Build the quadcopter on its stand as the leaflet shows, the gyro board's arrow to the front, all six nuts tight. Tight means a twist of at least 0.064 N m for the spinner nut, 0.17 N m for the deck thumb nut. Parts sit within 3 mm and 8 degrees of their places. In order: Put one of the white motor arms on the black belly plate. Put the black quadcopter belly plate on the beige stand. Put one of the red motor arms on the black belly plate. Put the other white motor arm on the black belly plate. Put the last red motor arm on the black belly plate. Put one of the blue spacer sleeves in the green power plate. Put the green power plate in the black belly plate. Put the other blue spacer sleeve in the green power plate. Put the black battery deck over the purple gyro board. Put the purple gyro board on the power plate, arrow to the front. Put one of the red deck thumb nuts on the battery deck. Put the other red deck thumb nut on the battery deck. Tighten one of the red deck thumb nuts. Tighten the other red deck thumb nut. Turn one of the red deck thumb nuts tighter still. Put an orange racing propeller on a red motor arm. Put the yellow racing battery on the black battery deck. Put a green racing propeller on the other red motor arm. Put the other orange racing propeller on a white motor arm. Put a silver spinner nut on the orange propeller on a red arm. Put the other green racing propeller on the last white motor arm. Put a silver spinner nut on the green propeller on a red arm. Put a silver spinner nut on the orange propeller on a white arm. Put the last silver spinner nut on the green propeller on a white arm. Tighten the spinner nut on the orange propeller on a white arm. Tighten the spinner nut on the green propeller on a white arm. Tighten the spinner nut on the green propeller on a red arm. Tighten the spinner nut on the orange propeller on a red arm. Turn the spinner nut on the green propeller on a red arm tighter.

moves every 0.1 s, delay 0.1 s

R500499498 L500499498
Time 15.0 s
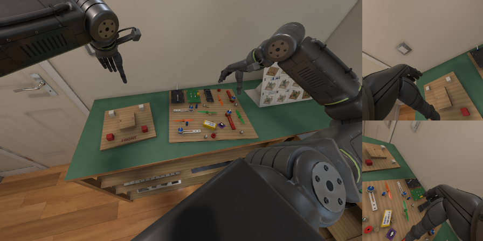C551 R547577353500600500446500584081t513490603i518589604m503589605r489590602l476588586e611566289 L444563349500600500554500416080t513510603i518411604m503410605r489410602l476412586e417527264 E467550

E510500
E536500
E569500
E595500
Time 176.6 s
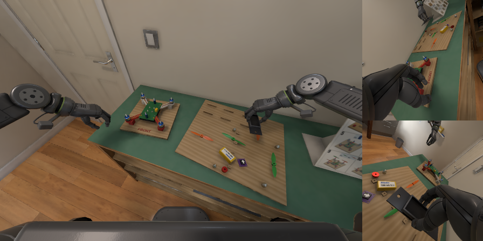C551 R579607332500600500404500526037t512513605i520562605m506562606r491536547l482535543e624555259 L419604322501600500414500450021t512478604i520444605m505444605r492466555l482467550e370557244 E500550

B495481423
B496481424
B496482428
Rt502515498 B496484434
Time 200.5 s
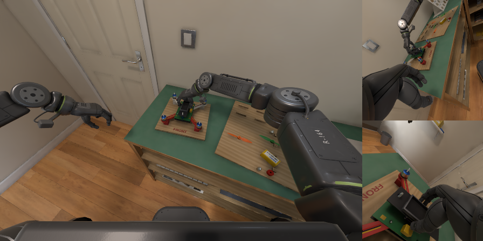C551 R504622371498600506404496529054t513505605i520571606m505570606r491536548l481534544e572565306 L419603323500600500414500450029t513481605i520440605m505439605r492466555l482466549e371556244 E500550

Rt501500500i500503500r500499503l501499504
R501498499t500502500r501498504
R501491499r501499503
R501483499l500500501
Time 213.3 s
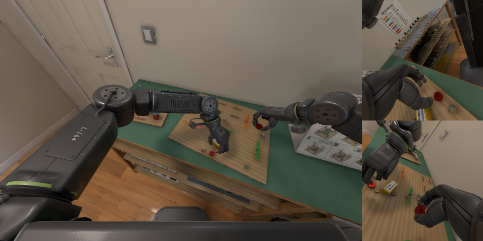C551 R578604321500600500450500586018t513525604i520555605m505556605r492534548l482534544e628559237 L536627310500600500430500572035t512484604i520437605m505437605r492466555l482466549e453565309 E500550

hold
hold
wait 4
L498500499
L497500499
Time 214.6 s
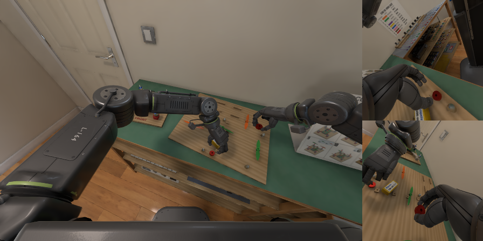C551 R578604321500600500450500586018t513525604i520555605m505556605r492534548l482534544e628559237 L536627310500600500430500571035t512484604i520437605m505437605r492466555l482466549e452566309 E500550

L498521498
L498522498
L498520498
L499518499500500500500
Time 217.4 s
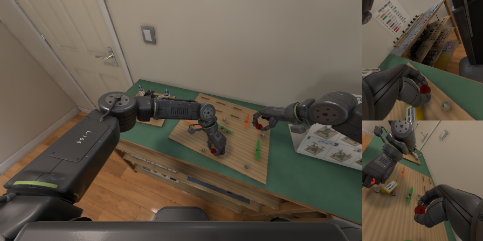C551 R578604321500600500450500586018t513525604i520555605m505556605r492534548l482534544e628559237 L535631310500600500430500571017t513475604i520446605m506444605r492466550l482467545e452568308 E500550

L499443499r500500498l500499498e496467503
L499443499e496468501
L499453499
L499465498r500499499l500499499
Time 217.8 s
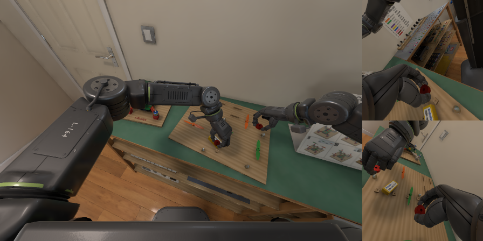C551 R578604321500600500450500586018t513525604i520555605m505556605r492534548l482534544e628559237 L535612310500600500430500571017t513475604i520446605m506444605r492466548l482466543e450556309 E500550

L499480499
hold
hold
Lr499499499
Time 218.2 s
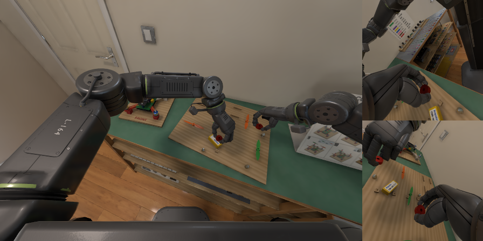C551 R578604321500600500450500586018t513525604i520555605m505556605r492534548l482534544e628559237 L535607310500600500430500571017t513475604i520446605m506444605r492465547l482465543e450554309 E500550

hold
hold
B503505500
Rt500511497m500495499r500501499l500501499 B507513500
R496499500500500499500 B512522500
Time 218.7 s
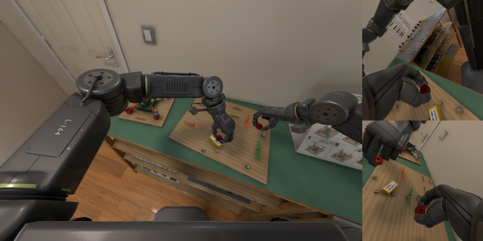C550 R577604322499600500450500586018t513525604i520555605m505556605r492534548l482534543e626559238 L535607310499600500430500571017t513475604i520446605m506444605r491465547l482465543e448554310 E500550

B517531500
B522539500
R498499500t501511497r500501500 B526546500
B528551500
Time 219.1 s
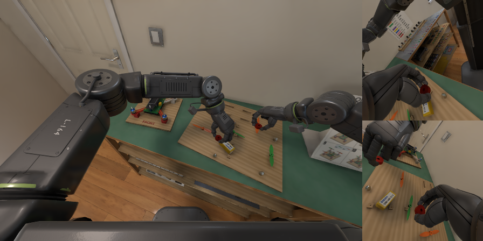C551 R577604322500600500450500586018t512525604i520555605m505556605r492535547l482535543e627559238 L535607310500600500430500571017t513475604i520446605m506444605r491465547l482465543e449554310 E500550

B530555500
B532558500
L499499498 B533559500
B532558500
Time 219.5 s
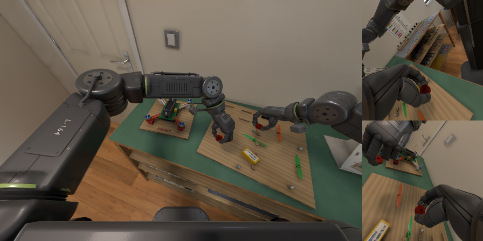C551 R578604322500600500450500586018t512525604i520555605m505556605r492536547l482535543e628559238 L535607310500600500430500571017t513475604i520446605m506444605r491465547l482465543e450554309 E500550

B531556500
B529553500
B527548500
B523541500
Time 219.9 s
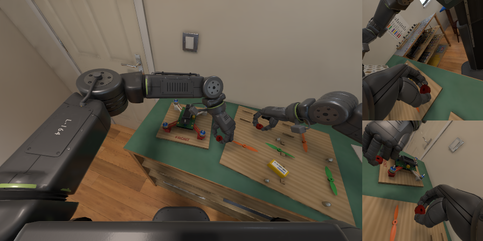C551 R579604321500600500450500586018t512525604i520555605m505556605r492536547l482535543e628559237 L536607310500600500430500571017t513475604i520446605m506444605r491465547l482465543e451554309 E500550

B519533500
Lt500490497m499507497r500499500 B514525500
B509517500
hold
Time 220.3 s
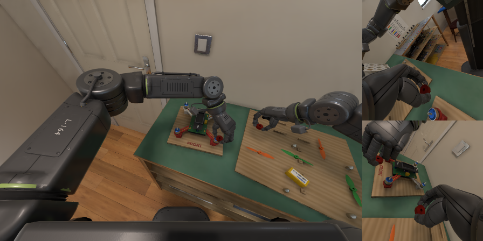C551 R579604321500600500450500586018t512525604i520555605m505556605r492536547l482535543e629559236 L536607309500600500430500571017t513475604i520447605m505445605r491464547l482465543e451554308 E500550

hold
hold
hold
hold
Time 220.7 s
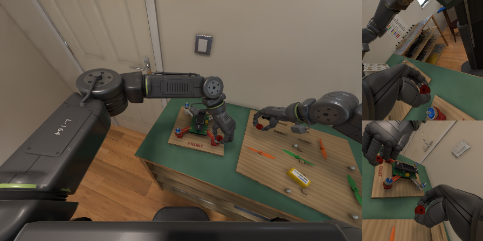C550 R578604322500600500450500586018t512525604i520555605m505556605r492536547l482535543e627559237 L535607310500600500430500571017t512475604i520447605m505445605r491464547l482465543e450554310 E500550

hold
Rt502511497
hold
hold
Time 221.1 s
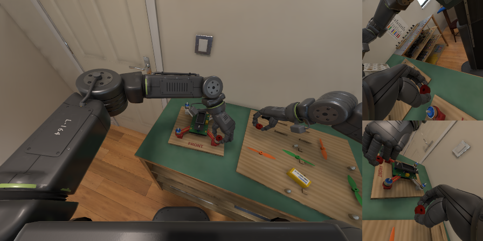C551 R578604321500600500450500586018t513525604i520555605m505556605r492536547l482535543e628559237 L535607310500600500430500571017t512475604i520447605m505445605r491464547l482465543e450554309 E500550

L494499508500495500500
L486499519500488500500
L476500534500479500500
L470501545500473500500e469497499
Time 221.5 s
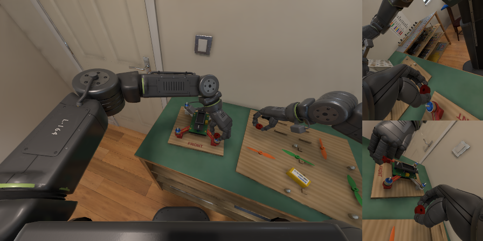C551 R578604322500600500450500586018t513525604i520555605m505556605r492536547l482535543e627559237 L532607316500600500422500562017t512475604i520447605m505445605r491464547l482465543e445554309 E500550

L466505551501469500500e468495498
L467509550501470500500
L475515538501477500500
L484518523500485500500
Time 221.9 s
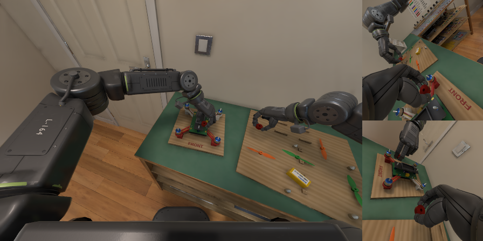C551 R578604321500600500450500586018t513525604i520555605m505556605r492536547l482535543e628559237 L521611334500600500405500530017t512475604i520447605m505445605r491464547l482465543e436554309 E500550

L492515510
L496510503
L499505500501499500500
L499503499
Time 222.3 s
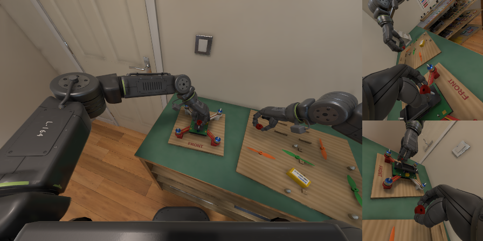C551 R578604321500600500450500586018t513525604i520555605m505556605r492536547l482535543e628559237 L520615336500600500403500526017t512475604i520447605m505445605r491464547l482465543e435556309 E500550

L499502499
L499502499
L499502499
L499502499
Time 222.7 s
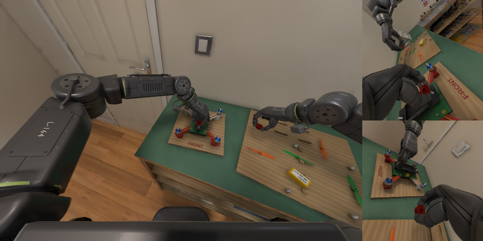C551 R578604321500600500450500586018t513525604i520555605m505556605r492536547l482535543e628559237 L520616336500600500403500526017t512475604i520447605m505445605r491464547l482465543e435557309 E500550

Ri500495499
L499501498
hold
hold
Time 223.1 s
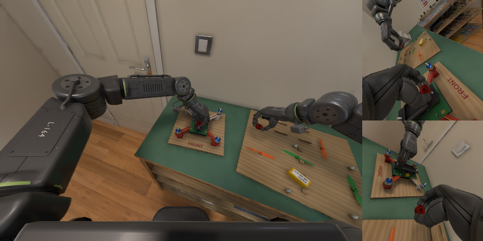C551 R578604321500600500450500586018t513525604i521555605m505556605r492536547l482535543e628559237 L520617336500600500403500526017t512475604i520447605m505445605r491464547l482465543e435557309 E500550

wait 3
Lm500505498
L500500498500500499500
hold
L500501498
L499502499
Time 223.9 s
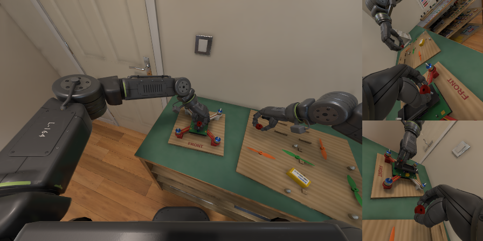C551 R578604321500600500450500586018t513525604i521555605m505556605r492536547l482535543e628559237 L520617335500600500403500526017t512475604i520447605m505445605r491464547l482465543e435557309 E500550

L499503499
L499504499
Rm500494498 L499505499
L499505499
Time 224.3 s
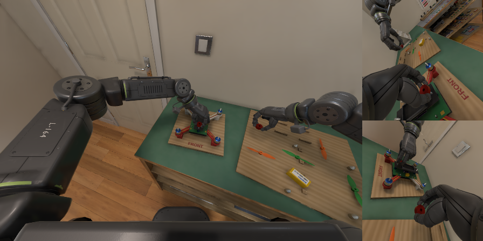C551 R578604321500600500450500586018t513525604i521555605m505556605r492536547l482535543e628559237 L520618335500600500403500526017t512475604i520447605m505445605r491464547l482465543e435558309 E500550

L499505499
L499505498
L499505498
L499504499
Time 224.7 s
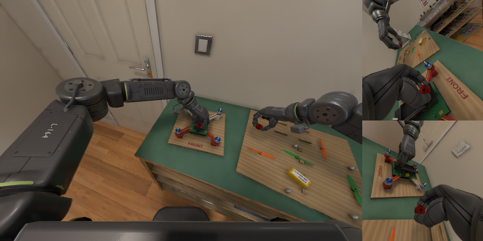C551 R578604321500600500450500586018t513525604i521555605m505556605r492536547l482535543e628559237 L520621335500600500403500526017t512475604i520447605m505445605r491464547l482465543e435560309 E500550

L499502499
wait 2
Lt500492498i500504499m500504499
Lt500497500i500501500m500501500
Lt500501500i500499500m500499500
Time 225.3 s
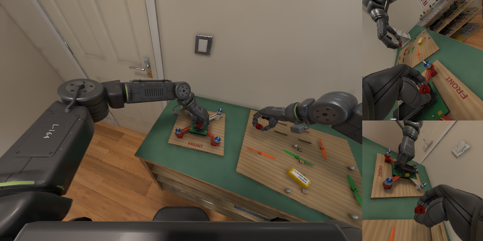C551 R578604322500600500450500586018t513525604i521555605m505556605r492536547l482535543e628559237 L520621335500600500403500526018t512476604i520446605m505444605r491464547l482465543e435560309 E500550

Lt500501500i500498500m500499500
Lt500502500i500498500m500498500
Lt500502500i500497500m500498500
Lt500505500i500494500m500495500r500501501l500500501
Ll501502502
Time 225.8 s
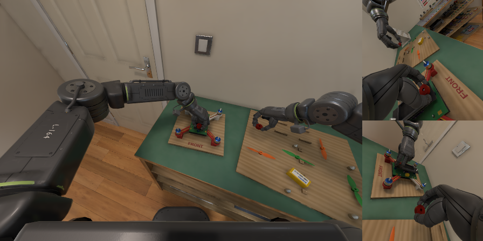C551 R578604321500600500450500586018t513525604i521555605m505556605r492536547l482535543e628559237 L520621335500600500403500526024t512479604i520442605m505441605r491464547l482465543e435560309 E500550

Lt500504500i500496500r500502505l500501503
Lr500501503
R497499500 L499498499r500502503l500501505e501497500
R491500506500498500500 L499490499t501501500r500500504l501501504e501492500
